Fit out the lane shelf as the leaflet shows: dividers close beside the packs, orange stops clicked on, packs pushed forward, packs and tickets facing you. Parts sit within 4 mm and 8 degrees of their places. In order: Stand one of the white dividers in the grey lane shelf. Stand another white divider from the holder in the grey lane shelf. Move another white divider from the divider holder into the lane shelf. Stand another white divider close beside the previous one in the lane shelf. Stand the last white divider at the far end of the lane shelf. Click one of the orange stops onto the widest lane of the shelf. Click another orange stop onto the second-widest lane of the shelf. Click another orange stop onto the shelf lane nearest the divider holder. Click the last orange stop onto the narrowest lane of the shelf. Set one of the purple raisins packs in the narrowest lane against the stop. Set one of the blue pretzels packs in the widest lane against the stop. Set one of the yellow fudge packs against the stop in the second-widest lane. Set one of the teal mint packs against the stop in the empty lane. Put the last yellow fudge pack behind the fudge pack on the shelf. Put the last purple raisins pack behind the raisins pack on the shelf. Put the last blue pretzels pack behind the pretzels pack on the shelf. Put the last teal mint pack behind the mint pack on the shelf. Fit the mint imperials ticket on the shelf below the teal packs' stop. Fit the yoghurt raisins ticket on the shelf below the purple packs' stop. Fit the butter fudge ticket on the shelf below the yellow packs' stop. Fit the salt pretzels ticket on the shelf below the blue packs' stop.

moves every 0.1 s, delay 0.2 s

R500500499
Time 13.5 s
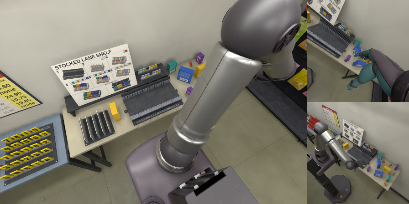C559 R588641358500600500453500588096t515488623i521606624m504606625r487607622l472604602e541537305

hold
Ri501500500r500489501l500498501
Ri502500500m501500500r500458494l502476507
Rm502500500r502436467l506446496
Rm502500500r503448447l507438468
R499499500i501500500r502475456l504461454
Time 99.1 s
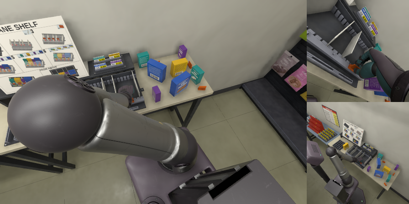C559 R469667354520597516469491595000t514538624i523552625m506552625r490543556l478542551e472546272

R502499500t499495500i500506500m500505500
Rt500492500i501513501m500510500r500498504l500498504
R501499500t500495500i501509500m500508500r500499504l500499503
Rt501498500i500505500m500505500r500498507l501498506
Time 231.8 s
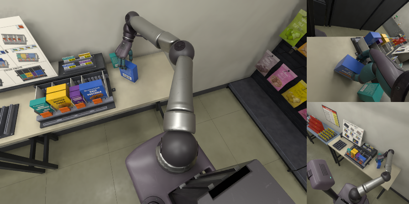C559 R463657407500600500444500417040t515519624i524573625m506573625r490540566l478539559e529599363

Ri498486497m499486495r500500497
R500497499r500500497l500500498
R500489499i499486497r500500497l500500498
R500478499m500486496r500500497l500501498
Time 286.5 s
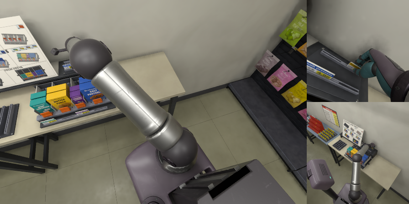C559 R400650420492597523469476592000t515538625i524554626m507553626r490540566l479539560e464567320

Rt501511496i499496498l501500497
Rr500500497
R501499499r500500497l501500497
R501498499r500500497
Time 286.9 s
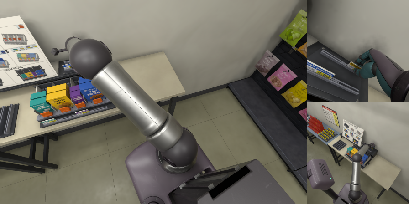C559 R400650420492597523469476592000t515539624i524553624m506553625r490540563l479539557e464567320

R501491499
R501482499r500500497l500500498
R501471499
R502466498
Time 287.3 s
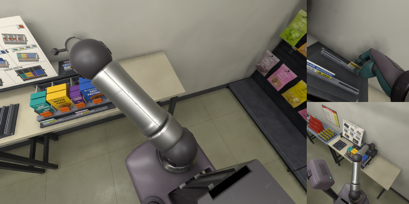C559 R400650420492597523469476592000t515539624i524553625m506553625r491540560l479539555e464567320

R501463487r499501498l500501498
R499465472501500500500e510476479
R495476453e503475463
R494490441502500500500r500502499l500501499e496479453
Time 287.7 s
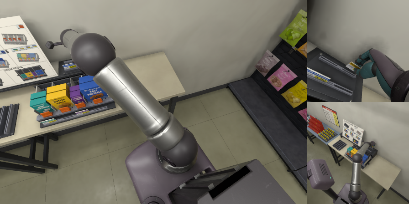C559 R400639419492597523469476592000t515539624i524553625m506553625r490540558l479540553e467562319

R494501435502500501500
R494504433502500501500
R495504433502500501500
R494504433502500500500
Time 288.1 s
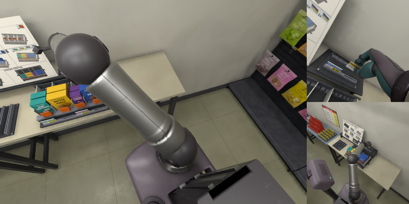C559 R398634401492596525469474591000t515539624i524553625m506553625r490541556l478541551e467554304

R494505433502500500500
R494504433502500500500
R494504432i499496499r500501499l500501500
R494504432502500501500
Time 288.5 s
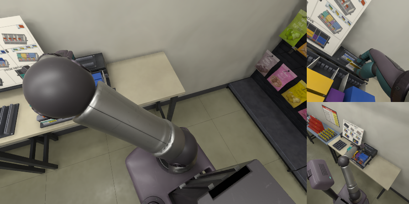C559 R395635379491596528469471591000t515539624i524553625m506553625r490542556l478541551e465551284

R494505433502501501500
R494506433
R494507433502500500500
R494511436502500500500e507506464
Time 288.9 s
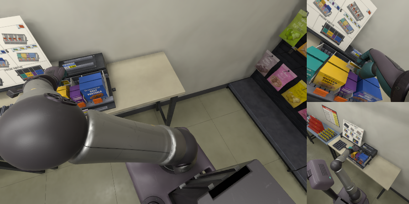C559 R393637355489595530470468590000t515539624i524553625m506553625r490543556l478542551e466551266

R496527449
R497543466
R499554483
R500554493500500500500
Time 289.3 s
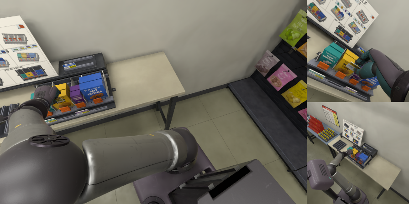C559 R390641334489594532470466589000t515539624i524553625m506553625r490543556l478542551e468553253

R501544498
R502532500
R502517501
R501507500
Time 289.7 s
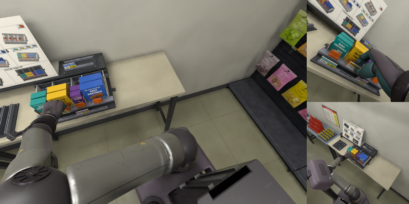C559 R390659329490594532470466589000t515539624i524553625m506553625r490543556l478542551e460565245

R501501500
hold
hold
hold
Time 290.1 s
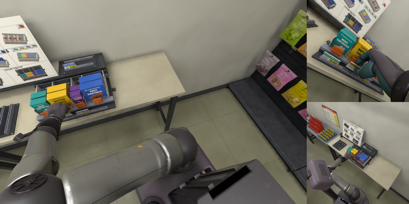C559 R390664329489594532470466589000t515539624i524553625m506553625r490543556l478542551e458569244

hold
R501505502500498500500
R500511504500497500500
R500515505500496500500
R499515504500497501500
R500513502
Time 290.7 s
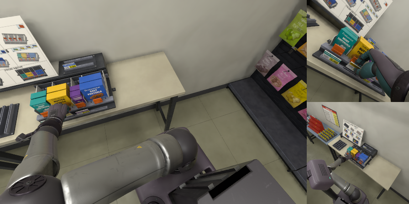C559 R389666330489594532468466589000t515539624i524553625m506553625r490543556l478542551e457570243

R500511501
R500509502
R500508503
hold
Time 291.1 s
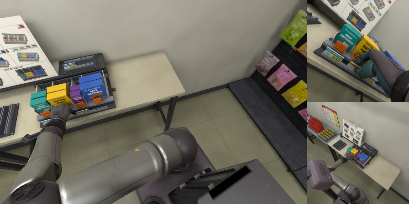C559 R389671331488594532467466588000t515539624i524553625m506553625r490543556l478542551e455576242

hold
hold
hold
R502499499t500505498i499498499m500497499
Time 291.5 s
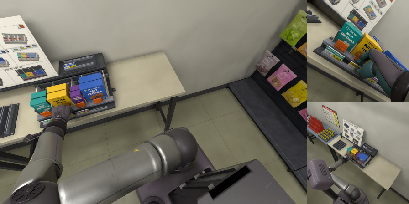C559 R389673332487594532467466588000t515539624i524554625m506553625r490543556l478542551e453578242

R502498498t499500500i500499500m500499500
R502497497t500498500i500502500m500502500
R502497497t500496500i500504500m500504499
R502497497t500495500m500504499
Rt500497500
Rt500499500i500501500
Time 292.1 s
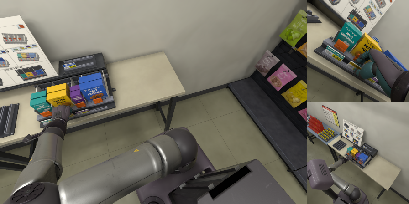C559 R389672331488594532467466588005t515537624i524557625m506557625r490543556l478542551e454577241

hold
hold
R501490500
R501478500
R501462500e516466513
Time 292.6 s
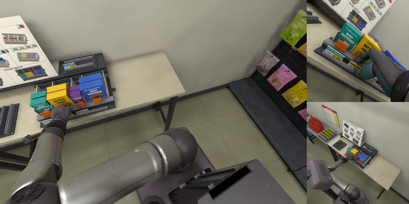C559 R389672331488594532467466588009t515535624i524559625m506559625r490543556l478542551e454577241

R501450501i500501500m500502500r500499502l500499502e522457519
R501442507t500499500r500499503l500499503e525452526
R501440515499500499500r500498507l501498506e525454532
R499447530498500499500t500499501r500500505l500499503e519462541
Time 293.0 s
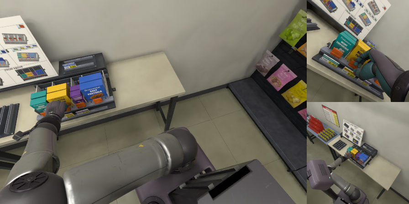C559 R389659331487594532467466588010t515535624i524559625m506559625r490542557l478542552e459567244

R498457545497501499500t500499501r500499503l501498504e510473548
R496472557496501498500r500500502l501499503e500485553
R496483564495501498500r500500502l501499503e494493556
R495490566495501498500r500500502e491500558
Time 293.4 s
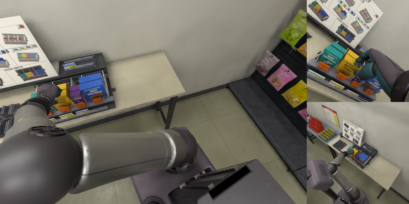C559 R388642342489595530467468589012t515533625i524560625m506560625r490541562l478539557e466554257

R496493567495501499500r500500502l500500501
R496493567495501499500
R496494567495501499500r500500502
R496494567495501499500
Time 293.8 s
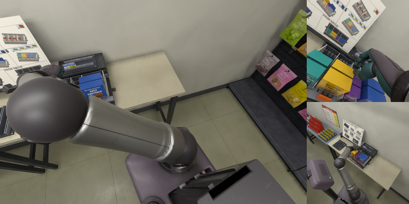C559 R386638364492597524467475591012t515533625i524560625m506560625r490541565l479539559e464552277

R496495566495501499500
R497499561496501499500
R498504553496501500500
R499511536
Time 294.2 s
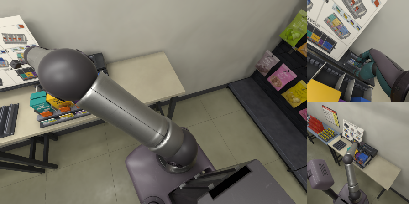C559 R384637387494598518468481593012t515533625i524560625m506560625r490541566l479539559e462556298

R500515520
R500512507500500500500
hold
hold
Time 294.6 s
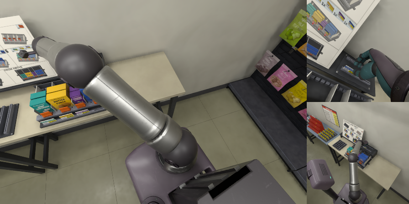C559 R384641399495599515469485594012t515533625i524560625m506560625r490541566l479539559e461564310

hold
hold
R502507499
R502514499
R502520499
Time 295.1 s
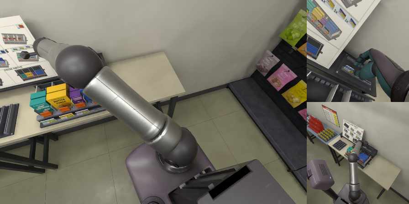C559 R383642399495599515469484594012t515533625i524560625m506560625r490541566l479539559e460565311

R501518499500499500500t500506500i500495500m500496500
R501512500
R502507500t500506500i500494500m500495500
R502502500t500506500i500494500m500495500
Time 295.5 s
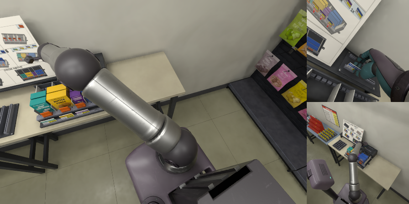C559 R383648399495599515468485594008t515536625i524558626m506559625r490541566l479539559e458567311

Ri500495500m500495500
Rt500501499i500499499m500495500
Rt501507497i499496498m500499499r500500499
Rt501512496i498495498m500498498r500500497l500500498
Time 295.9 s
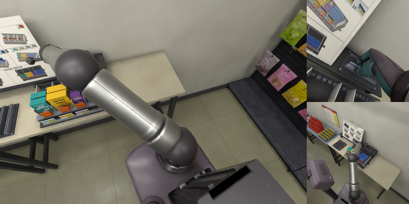C559 R383649399495599515468485593000t515539626i525554627m506554626r490541566l479539559e458568311

Rt502515495i498493498m500497497l501500497
Rm499495497r500500497
Ri498492497r500500497l501501497
hold
